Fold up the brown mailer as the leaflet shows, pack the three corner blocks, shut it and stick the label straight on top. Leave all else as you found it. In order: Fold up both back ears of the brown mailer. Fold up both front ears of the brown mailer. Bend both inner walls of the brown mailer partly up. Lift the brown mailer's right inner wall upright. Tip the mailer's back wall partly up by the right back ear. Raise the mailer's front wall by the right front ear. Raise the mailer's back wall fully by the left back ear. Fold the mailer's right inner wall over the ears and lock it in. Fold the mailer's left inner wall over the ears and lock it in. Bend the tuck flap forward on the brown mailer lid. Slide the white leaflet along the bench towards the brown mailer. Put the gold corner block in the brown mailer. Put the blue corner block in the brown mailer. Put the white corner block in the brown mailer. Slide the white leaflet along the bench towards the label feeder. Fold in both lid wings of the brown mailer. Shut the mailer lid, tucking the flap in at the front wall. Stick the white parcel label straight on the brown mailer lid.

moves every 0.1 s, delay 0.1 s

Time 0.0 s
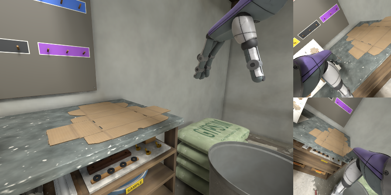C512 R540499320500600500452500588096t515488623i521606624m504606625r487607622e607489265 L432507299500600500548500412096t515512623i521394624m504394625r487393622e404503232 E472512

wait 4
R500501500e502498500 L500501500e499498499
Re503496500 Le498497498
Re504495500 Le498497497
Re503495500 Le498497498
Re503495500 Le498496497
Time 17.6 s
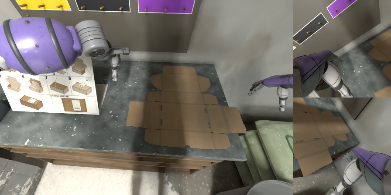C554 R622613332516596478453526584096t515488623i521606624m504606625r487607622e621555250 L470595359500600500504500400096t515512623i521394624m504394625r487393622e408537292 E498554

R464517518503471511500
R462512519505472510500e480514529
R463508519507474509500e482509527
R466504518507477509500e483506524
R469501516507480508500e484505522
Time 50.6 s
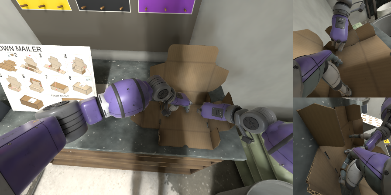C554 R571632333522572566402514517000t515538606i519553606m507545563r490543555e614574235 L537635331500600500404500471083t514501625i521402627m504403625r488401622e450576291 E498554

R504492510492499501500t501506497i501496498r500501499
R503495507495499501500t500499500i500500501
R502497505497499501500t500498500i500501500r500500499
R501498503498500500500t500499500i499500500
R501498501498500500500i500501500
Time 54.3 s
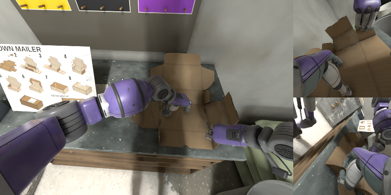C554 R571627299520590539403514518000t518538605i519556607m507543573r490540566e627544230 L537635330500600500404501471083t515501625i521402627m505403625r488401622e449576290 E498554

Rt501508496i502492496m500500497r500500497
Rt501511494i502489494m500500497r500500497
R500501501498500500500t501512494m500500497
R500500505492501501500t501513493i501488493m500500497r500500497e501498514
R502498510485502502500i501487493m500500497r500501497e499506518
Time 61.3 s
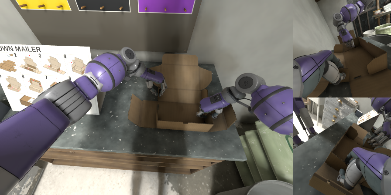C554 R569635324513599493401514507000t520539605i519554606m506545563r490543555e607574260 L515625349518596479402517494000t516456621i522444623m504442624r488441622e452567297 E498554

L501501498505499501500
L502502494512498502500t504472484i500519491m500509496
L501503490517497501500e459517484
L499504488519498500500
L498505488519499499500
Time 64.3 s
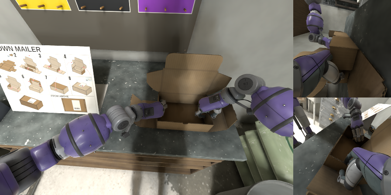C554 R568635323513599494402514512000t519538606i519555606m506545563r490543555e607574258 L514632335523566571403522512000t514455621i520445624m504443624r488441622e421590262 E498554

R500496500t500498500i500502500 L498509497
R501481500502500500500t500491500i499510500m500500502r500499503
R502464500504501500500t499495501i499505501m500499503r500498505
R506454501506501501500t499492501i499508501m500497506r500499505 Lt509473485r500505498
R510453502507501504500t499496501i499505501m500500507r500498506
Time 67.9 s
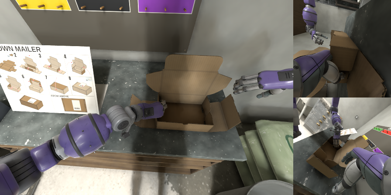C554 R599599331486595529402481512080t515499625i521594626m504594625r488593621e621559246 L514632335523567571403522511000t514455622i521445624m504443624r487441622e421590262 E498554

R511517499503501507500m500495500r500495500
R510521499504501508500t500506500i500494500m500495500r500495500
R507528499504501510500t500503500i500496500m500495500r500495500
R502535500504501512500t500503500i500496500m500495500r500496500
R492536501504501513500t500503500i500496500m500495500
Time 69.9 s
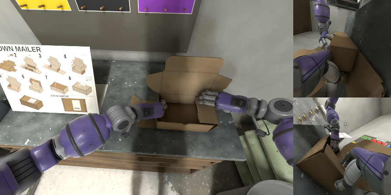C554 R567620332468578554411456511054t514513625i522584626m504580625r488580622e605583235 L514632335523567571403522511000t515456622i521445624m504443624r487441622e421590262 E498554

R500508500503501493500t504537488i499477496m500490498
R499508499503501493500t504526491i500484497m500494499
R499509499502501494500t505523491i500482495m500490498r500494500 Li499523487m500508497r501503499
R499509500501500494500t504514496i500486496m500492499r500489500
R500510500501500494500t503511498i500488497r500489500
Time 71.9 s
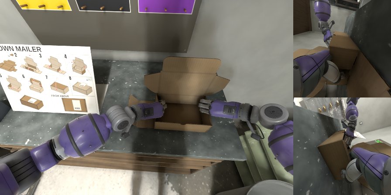C554 R569629332484574565402478501003t510547617i521563624m504565624r487567622e605583233 L514633335523567571403522511000t516455621i521444625m503443624r488443622e422590262 E498554

R501513497515504499500t506502500i499495499m500496499r500497499 Lr500502500
R502514497510502498500t505502500i500496499m500497499
R501517497t504501500i500497499m500497499r500497499
R501518497t503500501r500497499
R501518497505500498500t502500500i500497499m500497499 Li498526485r500504499
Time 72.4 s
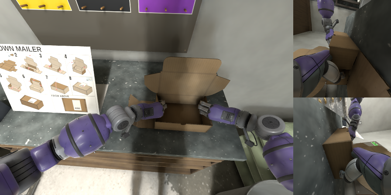C554 R569630332487565575403477503006t514543620i521563624m504566625r488568622e600588227 L514633335523567571403522511000t516455621i521444625m503443624r487443623e422590262 E498554

Rt501500500
Rt501500500i500498499r500498499
R501516497t501499500 Lt508477488i498523488m501507497
R499514497 L501507499500500501500t507484492i498519490m501505498r500502500
R497512496m500497499r500498500 L500506499501500501500t507488495i499516493m501503499
R495510496t501501500i500497500m500496499 L500506499502500500500t506491496i498513494r500501500
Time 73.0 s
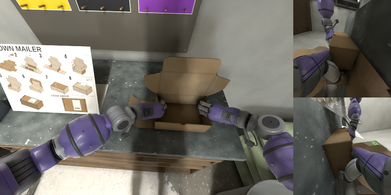C554 R569630332487566574403477503008t516542621i521564624m504566625r487569621e600588227 L514632335523567571403522511000t517455621i522444625m504443624r487443623e422590262 E498554

R493509496 L501506499t504492497i495511495m500502499r500499500
R494510496r500498499 L500506499501500501500t503493498i496510496
R496513497t501504499i499498499 Lt503494498m500501499
R497515497i499498500m500498500r500499500 Lt502495498i499510496r501505498
R497516497 L500506500t502495498i500509496m500501500
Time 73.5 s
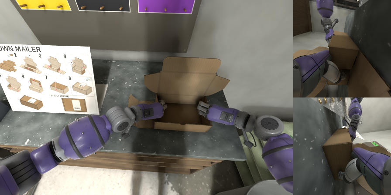C554 R568630332487565575403478503008t515539622i521561624m504563624r487566621e599588226 L514632335522565572403521511000t518457622i520444625m504443624r487442623e421591261 E498554

Ri500499500 Lm500501500r501504498
Rt502505499i500498499m500498499r500499500 Li500508497
Lt502495499i500507497m500499500r500502499
Rt502506499r500499500
Rt503510497i500497499m500497499r500498500 Lt501495499
R497509498503499498500t504521491i500490497m500493498r500497499 L500505500m500501499
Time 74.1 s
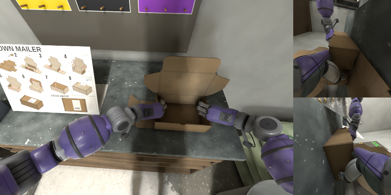C554 R568631332488565575403478503007t514539622i520560624m504562624r487565621e599588226 L514632335523565572403521511000t517458623i521444624m504442624r487444622e422591261 E498554

R497505498502499498500t506530484i500484494m501490496r501495499 L500504500t501497499i499505498m500501500r500502499
R497504498503499499500t506530484 Lt500499499i500502499r500501500
R497504498503499500500t506529485 L499503500t500501500i500499500m500499500r500499500
Rt505524488i499488495m500492497r500496499 L499502500t500501500m500498500r500498500
Rt503517493i499492497m500494498r500497499 Lm500499500r500499500
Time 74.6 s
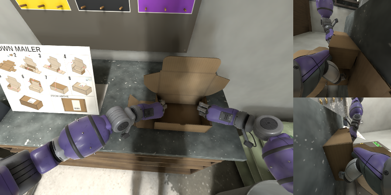C554 R567630331488566574402479503004t514541622i522558624m505561624r488564621e599588226 L514632335522566572403521511001t517459623i521443624m504443624r487444623e421591261 E498554

Rt501506498i500497499m500498499r500499500 L500501500t500501500i500499500m500498500r500499500
Rt500501500i501500500m500500499r500501500 L499497499500500500500t500503500i500498500m500497500r500498500
Rt500499500i500501500m500501500 L493482492494500500500t499512501i500491500m500492501r501491499
Rt500501500i500499500m500499500 L487465485487500501500t499507501i500496500m500498501r501494499
Rt500501499i499500500m500501500 L482457484483501501500t499510501i500493501m500494501r500491500
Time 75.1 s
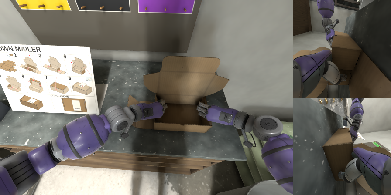C554 R567630331488565575402479502007t514538623i522559624m505562624r488565622e599588225 L513629333522568570403521510009t517463623i521439625m504438624r487440622e420590260 E498554

R499504499501500500500t500499500i500502500m500502500r500503500 L479461487481501500500t499506501r500495500
R499497500494498500500t500490500i500509500m500508500r500507500 L477470494481501498500
R499487501487497499500t501492500i500506500m500503500r500503500e524481516 L475476499481502497500t499503500
R500473503484497498500t501487501i500509501m500507500r500506500e531471522 L472481502481503496500i500499500
R500465503483498497500t501493501i499504501m500502500r500502500 L469488504481503495500
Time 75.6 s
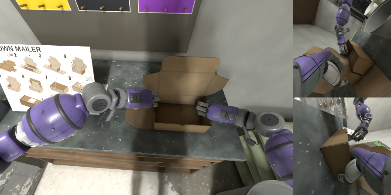C554 R566628331486572568402480502020t514531623i522566624m505567625r488570622e604584229 L502611327525586545403525505025t515473624i521433626m504432625r487431622e407578266 E498554

R499462502482498497500t501491502i499507501m500507501r500506500 L463499506483502493500
R497467501481500497500t500496501i500503501m500503501r500502500 L459513507485502492500i500501500m500501500r500501500
R493475500482503498500t500493500i500506500m500506500r500505500 L456523508488501491500i500501500
R488487499483507498500t500498500i500501500m500501500r499500500 L459527508491501491500
R484496497484510499500t500494500i500505500m500505500r500504500 L475519504495501494500
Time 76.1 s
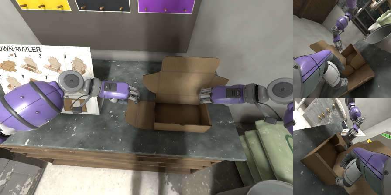C554 R565612331490590542401486507038t515521624i521573626m505574626r488575622e615570242 L482613329537591519407538500026t515474624i521433626m504433625r487432622e400572264 E498554

R483500497485511499500t500498500i500502500m500502500r500501500 L490508501498500498500
R482502496485511500500t500494500i500506500m500506500r500506500
R482503497485511500500t500498500i500502500m500501500r500501500
R482505497485512499500t500494500i500506500m500506500r500506500
R482508497486512499500t500498500i500502500m500502500r500502500
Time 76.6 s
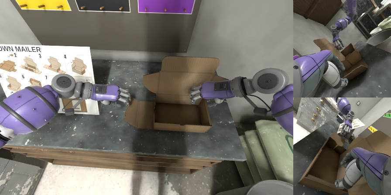C554 R557612328498599517404493528050t515514624i521579625m504579625r487580622e613571250 L476618330542590515410543498026t515474624i521433626m504433625r487432622e400574262 E498554

R485518498490510500500t500493500i500507500m500507500r500507500
R487529498493509500500t500498500i500501500m500502500r500502500
R491539499496508500500t501493500i500506500m500506500r500506500
R493542500499507500500i500505500m500505500r500505500
R496528500
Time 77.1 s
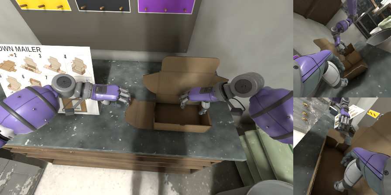C554 R550623327500600500411500546061t515509624i521585626m504585625r487586622e607577254 L476618330542590515409542498026t515474624i521433626m504433625r487432622e400574262 E498554

Rt500498500
R500501500
R500500500500500500500
hold
R500500500
hold
R500500499
hold
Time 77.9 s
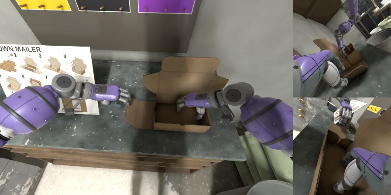C554 R549631327500600500413500548070t515504624i521589626m504589625r487590622e605580252 L476618330542590515409542498026t515474624i521433626m504433625r487432622e400574262 E498554

hold
hold
R499509500 L507511499t500499500i500501500r500503500
R498517499500499500500 L513520497t501494499i500505499m500502499r500505500
R498518499 L515523496499499500500t500499500i500503500m500502500r500502500
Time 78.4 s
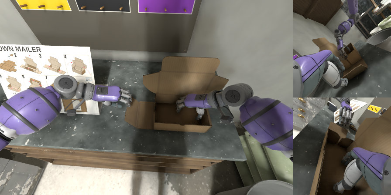C554 R548633326500600500412500548070t515504624i521589626m504589625r487590622e605580252 L478621330542590515409542498025t515474624i521433626m504433625r487434622e401575262 E498554

R500512500 L512518497t500497500i500505500m500505500r500504500
R501509499 L507511498t499498501
L503505500m500504500
Rm499502501 Lt500497500
Lt501495498i500504499m500502499
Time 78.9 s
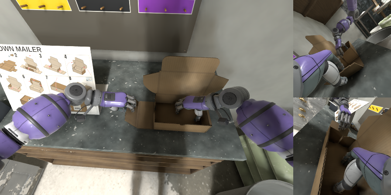C554 R548635327500600501412499548070t515503624i521589626m505588625r487590622e603582252 L482627329542590515409542497015t515469624i521439625m504439625r487439622e405579262 E498554

Rt499502500m499503501 Lt500498500i500502500m500502500r500502500
L501500501t500496499i500502499r500503500
Lt501486496i499507498m501504499
Rm499504501 Lt500500501i500501500m500501500
L500500501t500499500i500501500m500501500
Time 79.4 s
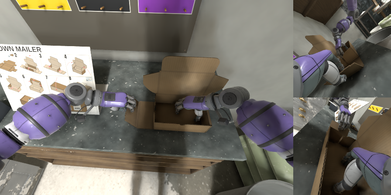C554 R548635327499600501412499548070t515503624i521589626m504588625r487590622e603582252 L482627329542590515409542497005t515462623i521443624m504441625r487441622e405579262 E498554

Rt500503501m498504501 Lt501494497i500504498m500502499r500504500
Lt502481492i499511496m500507497r500502500
Rm498505501 Lt502480492i499511496r500505500
Ri500501499 Lt504473486i499516493m501509496r501506497
Lt504471484i499518491m501509496r501507497
Rt500503500i500499500m500500501 L503496501500500504500t505470483i500519491m501510496r501507497
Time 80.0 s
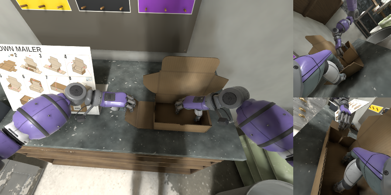C554 R548635327500600501412500548071t515504625i521589625m503590625r487590622e603582252 L482627329542590515410542498000t515458622i520446624m504444624r487444622e405579262 E498554

Rt500508500i500495501m501497500 L508488500500500511500r501506498
L513482500500500517500t504469483
Rt500507500i500497500 L514480500499499518500i501518491r501506497
Rt500506500 L516478501499499517500
Rt500505500i500498500m500499500 L517478501499499514500
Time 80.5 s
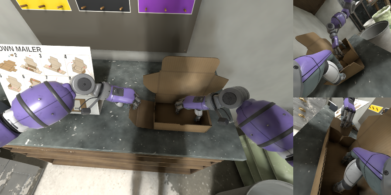C554 R548635327500600501412499548070t515503624i521588625m504589625r487590622e603582252 L487620328520597514402520498000t515458622i518447624m504445624r488444622e404573269 E498554

Rt500505500i500499500 L519479500500500513500
Rt500504500 L522481500500500513500
L524483500499499514500
Rt500503501m500500501 L524485500499499514500
Ri500500501 L526488500500499514500
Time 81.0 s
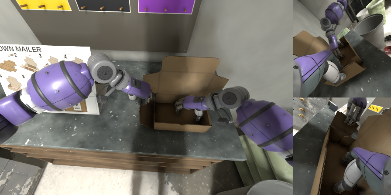C554 R548635327500600501412499548071t516503624i521589625m504589624r487590622e603582252 L497611328495599514400496498000t515458622i519447624m504445624r488444622e412567282 E498554

L527491499500499514500
L528493499500499513500
Rt499504500i500499500 L529495500499500513500
Rt500509500i500497500m500498500 L529497500499500514500
Rt500511500i500495500m500497500 L529499499500499514500
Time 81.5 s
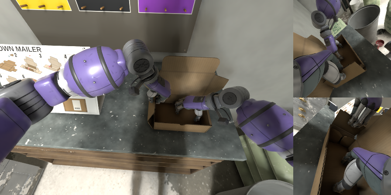C554 R548635327500600501412499548070t516503625i521588626m504589625r487590622e603582252 L510607327471595513404471498000t515458622i519447624m504445625r488443622e430563295 E498554

Rt500510500i500496500m500498500 L522501500500499510500t502484493i501509496m500505498r500503499
Rt500508500i500497500 L509500501t500501500i500501500m500501500r500500501
Rt500505500i500498500 L499499501i500499500m500499500r500499500
Rt500502500i500499500m500500501 L495499501500500498500t500501500i499498500m500498500r500498500
Rt500501500 L496500501500500498500t500498499i500500499m500500499r500500499e491498500
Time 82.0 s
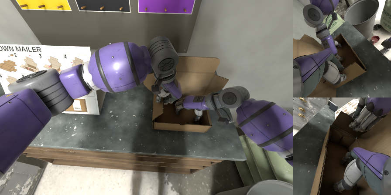C554 R548635327500600501412500548066t516507624i521587625m504587625r487590622e603582252 L515606327460591513408460498001t515461623i519445624m504444625r488442622e444560300 E498554

Ri500501500m500501500 L496500501500500498500t500499500i500499500m500499500r500499500
Rt499500500 L495495501500500497500t500506500i500494500m500494500r500495499
L496488501500500493500t500510501i501491501m500493500r500494499
L495483501500500491500t500510501i501492501m500494500r500494500
L495481500500500491500t500508501i501494501m500495500r500495500
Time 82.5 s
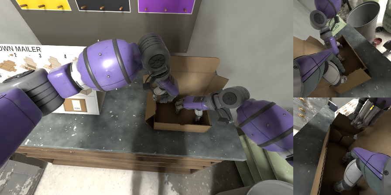C554 R548635327500600501412500548066t515506624i521588625m504588625r487590622e603582252 L513603327468594513405468497015t515468623i520438624m504438625r488437621e438559299 E498554

L495480501500500490500t500506501i501494501m500494501r500495500
Rt500499500 L496481501500500490500r500496500
Ri500501500 L496486501500500493500
L499493501
Lt500501500
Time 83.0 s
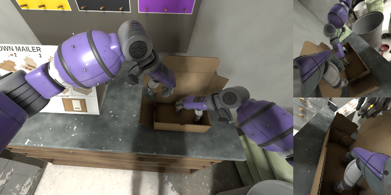C554 R548635327500600501412499548066t515506624i521587625m504588625r487590622e603582252 L512594327482597514402482497028t515475624i521431625m504431626r488431621e430559297 E498554

hold
hold
Rm500501501
hold
L500501501
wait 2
L478503509503501492500t500503500i500497500m500497500r500497500
L455506517506502484500t500502500m500498500
L442508521507502481500t500505500i500495500m500495500r500495500
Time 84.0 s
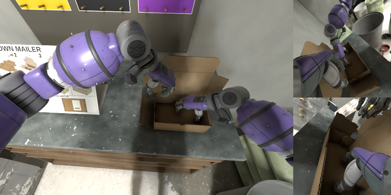C554 R548635327499600501412499548066t516506624i521588625m504588625r487590622e603582252 L509594328486598515401486498030t515476624i521431626m504430626r488430621e426560295 E498554

L444508519507502482500t500502500i500498500m500498500r500498500
L453511515506501483500t500506500i500494500m500494500r500494500
L461515511505500485500t500502500i500499500m500499500r500499500
L468520507504500486500t501507500i500494500m500494500r500494500
L476524504504500487500t501502500i500499500m500499500r500499500
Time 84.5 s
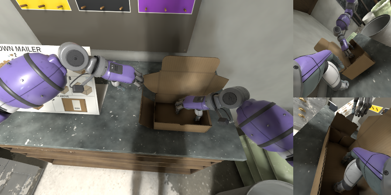C554 R548635327500600501412499548066t516506624i521587625m504587625r487590622e603582252 L486598336515595526401515500041t514481624i521425626m504425626r487424621e402565274 E498554

L487535501504499485500t500506500i500494500m500494500r500494500
L497543500504498483500
L510539499503499484500
L522527499502499487500e520525492
L529516498501500490500e519519499
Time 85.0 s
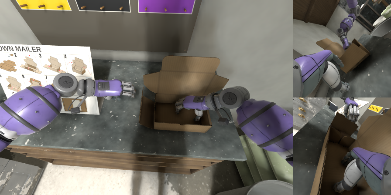C554 R548635327500600501412499548066t515506624i521587625m504587625r487590622e604582252 L480616337542585533410544501054t515488624i521418626m504419626r487418621e403577261 E498554

L530509498500500493500
L530505498500500495500
L532502499500500496500
L532502498
L532501498500500500500
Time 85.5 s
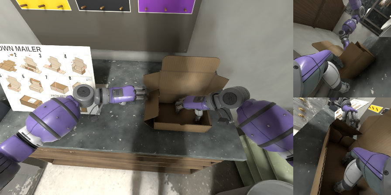C554 R548635327500600501412499548066t516506624i521587625m504587625r487590622e604582252 L495620336553578534417556501055t515488624i521418626m504418626r487418621e412585261 E498554

L532500498503498504500
L531500498506496507500t500499500i501502500m500501500r500501500
L528501497510494510500i501503500
L523502497512494510500t500496500i501500500m500503500r500503500e500494509
L514504497510495509500t501495500i500502500m500502499r500505500e502499504
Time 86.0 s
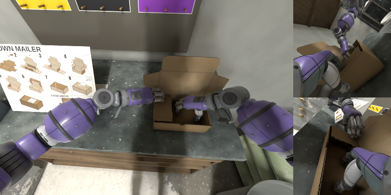C554 R548635327500600501412499548066t516506624i521587625m504587625r487590622e604582252 L511620335544579542413549501054t515488624i521418625m504419626r487418621e417586266 E498554

L506506499507497508500t501492499i500503500m500502499r500505500e504504498
L501508500505498507500t501493499i500505499m500502499r500504500e505506495
L499509501504498507500t500494500i500504500m500502500r500503500
L499510501503499507500t500495500i500504500m500503500r500503500
L499510500503499507500i500504500m500503500r500503500
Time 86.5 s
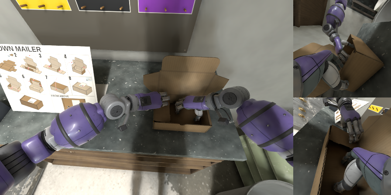C554 R548635327500600501412499548066t516506624i521587625m504587625r487590622e603582252 L514623335531578555407536501042t515479624i521421625m504422625r487424622e419587265 E498554

L498510501502499507500t500496500i500505500m500503500r500504500
L498510501502499506500t500496500m500503500
L498510501501501505500t500496499i500504500m500503500r500503500
L498509500501502504500t500496499i500505500m500503500r500503500
L498507501501504503500t500496499i500506499m500503500r500503500
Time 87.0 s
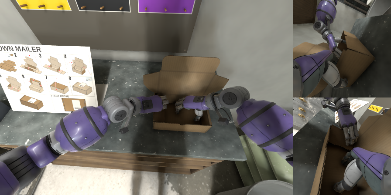C554 R548635327500600501412499548066t515506624i521587625m504587625r487590622e603582252 L513627335522578558403526502033t515474624i521425625m504427625r488429622e421589264 E498554

L497507501500505503500t500496499i500506499m500503500r500503500
L497506501500505502500t500495499i500506499m500503500
L497506500500505502500t501494499i500506499m500503499r500502500
L497506500t501494499i500507499m500503499
L498506500499502501500t501494499i500508499m500504499r500502500
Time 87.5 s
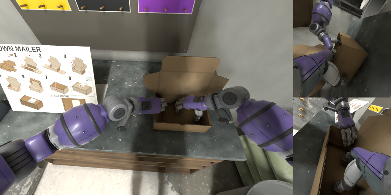C554 R548635327500600501412499548066t516506624i521588625m504588625r487590622e603582252 L512630335523579557403522510023t515468622i521429625m504430625r488433622e419586267 E498554

L498505500t501494499i500509499m500505500
L498505500t501493498i500509498m500505499r500503499
L499505500t501492498i500510498m500506499r500503499
Lt502491497i500511497m500506498r500504499
Lt502490497
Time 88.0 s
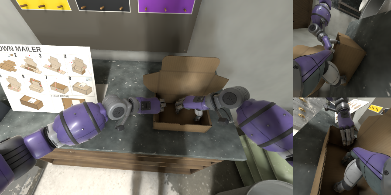C554 R548635327500600501412499548066t516506624i521588625m504588625r487590622e603582252 L511631335524579557403522511017t515464622i520432625m504433625r487434621e418585268 E498554

Lt503489497i500510498m500506499
Lt503488496
L500504500501500500500t503487495i500511497m500506498r501504499
L500506499507498500500t503485495i500512497m500507498
L500507498513497499500t503484495i500512497
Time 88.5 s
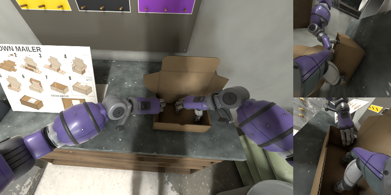C554 R548635327500600501412499548066t516506624i521588625m504587625r487590622e603582252 L511631335524578557403521512013t514463622i520434625m504435625r487435621e418585268 E498554

L500507497516496498500t503488496i500510497
L501509498516497498500t503491497i500507498m501504498
L501513497512498499500t501492497i500505498m501503499r500502500
L501517496t499492498i500501500
Lt499493498m500499500
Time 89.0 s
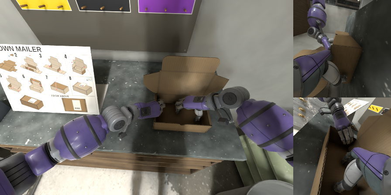C554 R548635327500600501412499548066t515506624i521587625m504587625r487590622e604582252 L511630335522565573403522510007t518463622i521442623m504439623r488437621e420591259 E498554

Lt500494498i500499500
Lt500494498i500499500
hold
Lt501495499m500500501r500501500
hold
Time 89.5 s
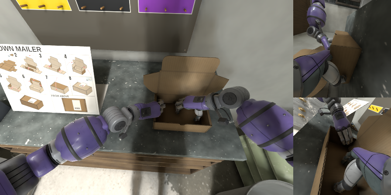C554 R548635327500600501412499548066t515506624i521587625m504587625r487590622e604582252 L511631335522565573403522509008t515463622i521441623m504438623r488437621e421592259 E498554

L500513496t501491497i500501500m500501500r500502500
L500509497504501501500t503479491i500508497m500505498r500504499
L500505497503502501500t504470485i499513495m500507497r500505498
L500503497503502501500i499512495
Lt505470485i499513495m500508497
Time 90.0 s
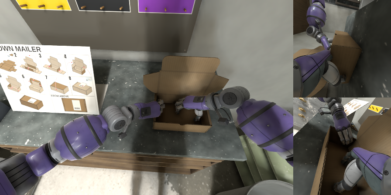C554 R548635327500600501412499548066t515506624i521587625m504587625r487590622e603582252 L511631335521567571403521509005t515461622i520443622m504440623r488438621e420591259 E498554

Lt504472486
Lt504476489i500511496m500506498r500504499
Lt503483493i501506498m500504499r500503499
Lt502490496i501503499m500502499r500502500
Lt500496499i500501500m500501500r500501500
Lt499500500i499500500m500500499r500499500
Lt500501500i499499500m500499500
Li499498500m500498500r500498499
Lt500500499m500498500r500498500
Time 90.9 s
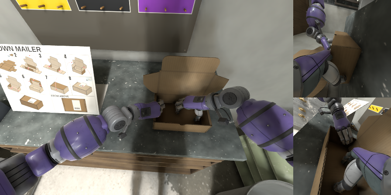C554 R548635327500600501412499548066t516506624i521587625m504587625r487590622e603582252 L511631335522566572403521510009t515464623i520441623m504439624r487437622e420591259 E498554

Lt500501499i500497500m500497500r500498500
Lt500503500r500497500
Lt500503500i500500499m500498500
Lt500503500i500501500
L500503498501500500500t500506501i501496501m500496500r500497500
L500495499494502501500t500507502i501493502m500496501
